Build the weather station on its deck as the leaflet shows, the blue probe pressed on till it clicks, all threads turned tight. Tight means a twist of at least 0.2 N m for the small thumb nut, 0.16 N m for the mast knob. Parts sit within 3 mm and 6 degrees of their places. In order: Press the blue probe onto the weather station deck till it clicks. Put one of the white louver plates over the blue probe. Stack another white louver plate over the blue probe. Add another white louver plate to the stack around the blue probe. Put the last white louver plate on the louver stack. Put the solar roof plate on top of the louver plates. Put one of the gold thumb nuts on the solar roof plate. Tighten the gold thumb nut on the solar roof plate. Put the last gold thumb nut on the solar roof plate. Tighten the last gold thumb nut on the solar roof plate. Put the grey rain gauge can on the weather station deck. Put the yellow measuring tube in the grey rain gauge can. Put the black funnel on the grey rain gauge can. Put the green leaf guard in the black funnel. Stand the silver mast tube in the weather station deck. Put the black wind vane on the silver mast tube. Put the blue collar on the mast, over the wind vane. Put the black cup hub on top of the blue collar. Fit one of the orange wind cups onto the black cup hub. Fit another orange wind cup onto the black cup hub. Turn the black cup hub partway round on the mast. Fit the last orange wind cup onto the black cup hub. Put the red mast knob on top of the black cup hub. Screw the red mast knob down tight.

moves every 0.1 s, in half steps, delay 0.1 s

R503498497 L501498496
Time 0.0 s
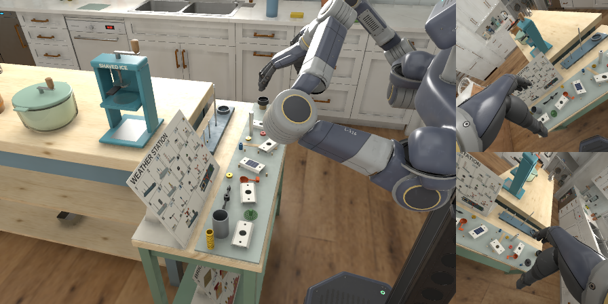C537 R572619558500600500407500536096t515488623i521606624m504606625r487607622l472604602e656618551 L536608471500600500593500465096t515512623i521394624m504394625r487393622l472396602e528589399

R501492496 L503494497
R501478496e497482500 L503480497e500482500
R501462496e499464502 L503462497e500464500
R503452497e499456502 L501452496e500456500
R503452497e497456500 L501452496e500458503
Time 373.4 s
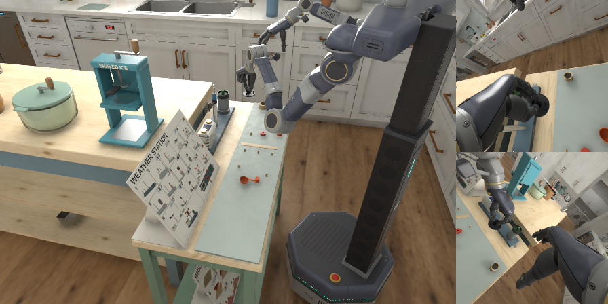C537 R550645646483598497403483481096t515488623i521606624m504606625r487607622l472604602e655628647 L519674606500600500532500405008t515465624i524443625m506441625r490457556l478458551e543665518

L420428473500504500500
L420428473500504500500
L420426473
L419440472500502500500
L416468469500504500500
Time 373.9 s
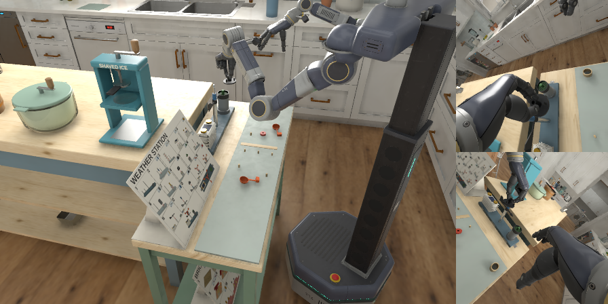C537 R550645646483598497403483481096t515488623i521606624m504606625r487607622l472604602e655628647 L496654599501600500529500404008t515465624i524443625m506441625r490457556l478458551e528651520

L429496473
L455522482500502503500
L478528492
hold
L501502498
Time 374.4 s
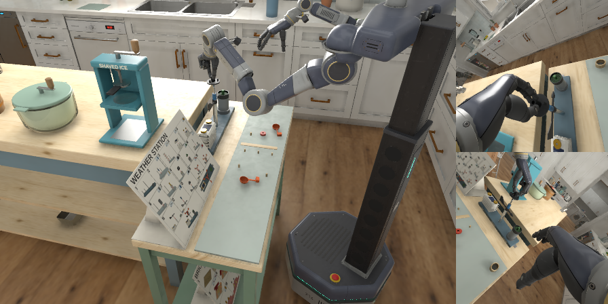C537 R550645646483599497403483481096t515488623i521606624m504606625r487607622l472604602e655628647 L480654593500600500526500404008t515465624i524443625m506441625r490457556l478458551e524646518

hold
hold
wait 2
L503498500
hold
hold
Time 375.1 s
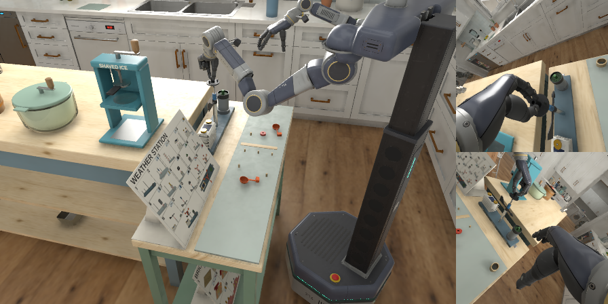C537 R550645646483599497403483481096t515488623i521606624m504606625r487607622l472604602e655628647 L480654594500600500526500404008t515465624i524443625m506441625r490457556l478458551e524646518

hold
L506500500502506501500
L508502499503512503500
L508502499503512503500e498500493
L506500500503508503500t502488496i498507498m500507497
L503498500502504501500
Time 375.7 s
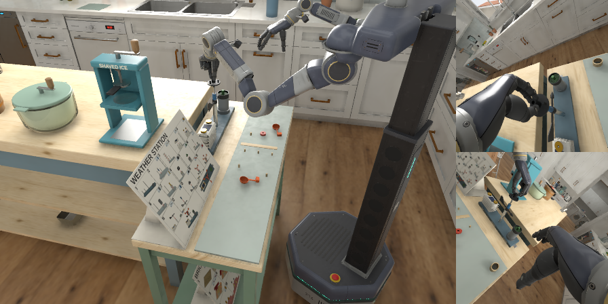C537 R550645646483598497403483481096t515488623i521606624m504606625r487607622l472604602e655628647 L481655594498600502520502402008t515465624i524443625m506441625r490457556l478458551e524647517

hold
hold
L503500497500502500500
L501502496
L501504496
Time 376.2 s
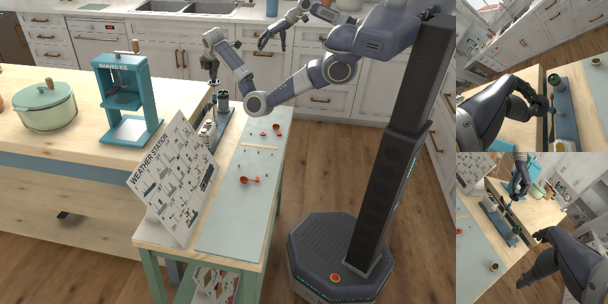C537 R550645646483598497403483481096t515488623i521606624m504606625r487607622l472604602e655628647 L481655594498600502518503402008t516465624i524443625m506442625r490457556l478458551e524647517

hold
L501502498
L501502498
L503504500
L501506498
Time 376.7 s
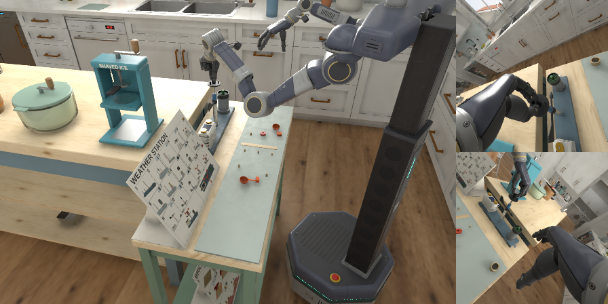C537 R550645646483598497403483481096t515488623i521606624m504606625r487607622l472604602e655628647 L481656594498600502517503402008t516465624i524443625m506442625r490457556l478458551e524647517

L503506497
L503506497
L501504498
hold
hold
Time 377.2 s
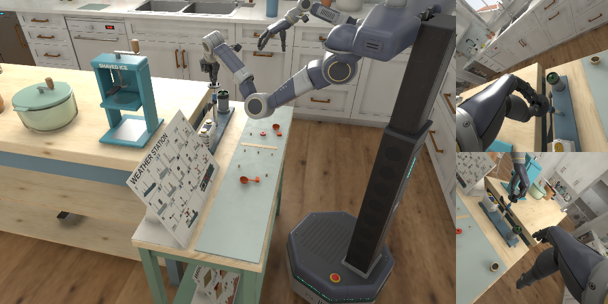C537 R550645646483598497403483481096t515488623i521606624m504606625r487607622l472604602e655628647 L481658594498600502517503402008t516465624i524443625m506442625r490457556l478458551e525648516

hold
L501514498501504496500
L500532497501506496500
L500538497501504498500
L501534498501502498500
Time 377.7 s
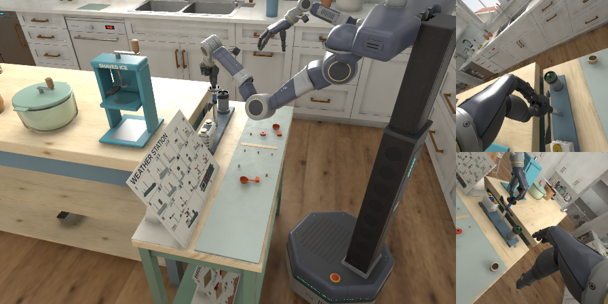C537 R550645646483598497403483481096t515488623i521606624m504606625r487607622l472604602e655628647 L481663594500600503515503401008t516465624i524443625m506442625r490457556l478458551e526649516

L501524498
L504512498
hold
L501500498
Lt500488496
hold
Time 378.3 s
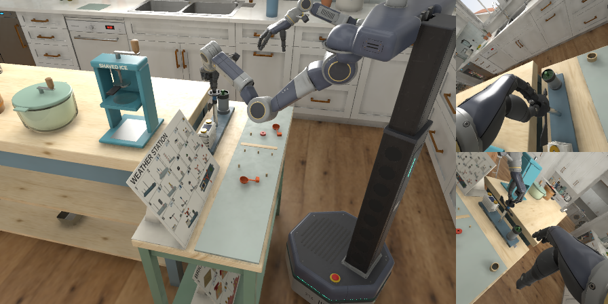C537 R550645646483598497403483481096t515488623i521606624m504606625r487607622l472604602e655628647 L481667594501600503514503401008t516465624i524443625m506442625r490457556l478458551e527652515

Lt500491497i498506498m500505498
Lt500497499i499502499m500502499
L501500498500502500500t500501500i500499500m500499500
Lt500502500i501498500m500498500
L503494497500498500500t500503500i500496500m500496500
L505468497t500504500i500496500m500495500
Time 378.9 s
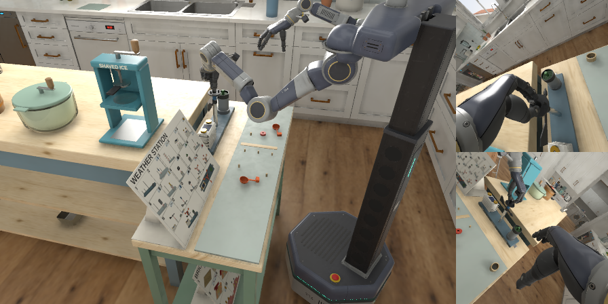C537 R550645646483598497403483481096t515488623i521606624m504606625r487607622l472604602e655628647 L481667594501600503513503401013t515468624i524441625m506440625r490457556l478458551e527651516

L513440498502498501500t500511500i500487500m500488500r500500503l500500503
L538432496503494503500t500514500i500484500m500485500r500501504l500501503
L565446492503490503500r500502507l501502506
L579492489502486504500l500501503
L581538488502486504500i500498500r499499503l500500503
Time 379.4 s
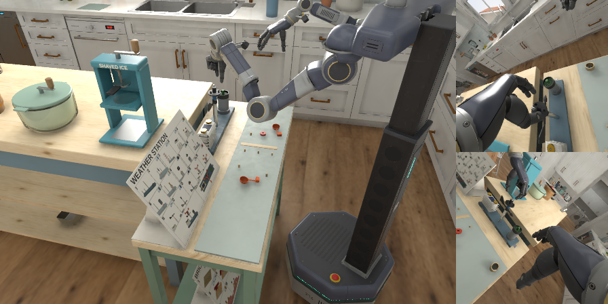C537 R550645646483599497403483481096t515488623i521606624m504606625r487607622l472604602e655628647 L490654593498600505520505402044t515482624i524424625m506423625r490459562l479460556e527651516

L582562491503486503500r500500502l500500502
L579566491503486503500r500500502
L579566491505486504500r500501502
L579566491505486504500l500500501
L580566490503486503500
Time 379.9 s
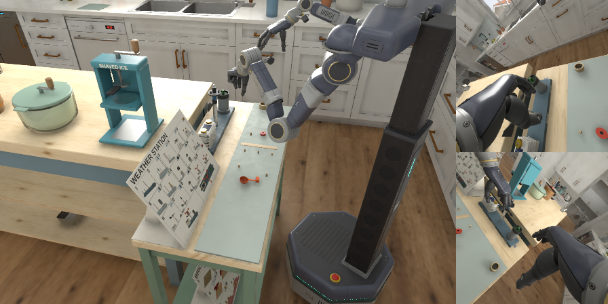C537 R550645646483599497403483481096t515488623i521606624m504606625r487607622l472604602e655628647 L512671591494599508533510406046t515484624i524423625m506422625r490459565l478460558e547669509

L580566490503488503500l501501501
L577564490502488504500
L577564490502486504500
L579566491505486504500
L579566491505486504500
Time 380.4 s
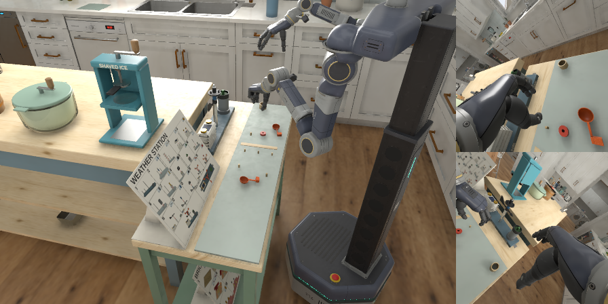C537 R550645646483598497403483481096t515488623i521606624m504606625r487607622l472604602e655628647 L533689589489599510545514412046t515484624i524423625m506422625r490460566l479461559e575679500

L577566490502486504500
L574564490502488504500
L560552491503490503500e575484472
L543538493503492503500
L522520496
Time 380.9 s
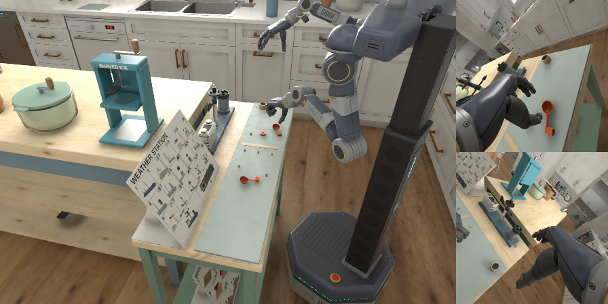C537 R550645646483598497403483481096t515488623i521606624m504606625r487607622l472604602e654628647 L552705587485598511554518418046t515484624i524423625m506422625r490460566l479461559e602677489

hold
L500500497
hold
hold
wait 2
L498498496
